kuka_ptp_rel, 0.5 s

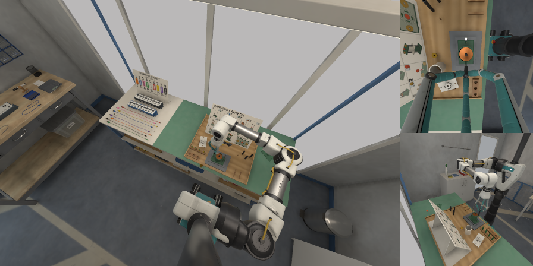R joints 87 16 -91 98 -92 89 112, 415 75 201, -1 0 -100, -86 51 1, 8, tips 0 -12 199, 10 5 199, -8 3 199. Torso joints 490. Base. Camera 37 23 1137, 43 20 -88, 42 -91 0

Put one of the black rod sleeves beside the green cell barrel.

PTP_REL {A1 -5.05, A2 -0.30, A3 -3.59, A4 -1.71, A5 -5.52, A6 -4.52, A7 -0.62}
GRIP(0.0)
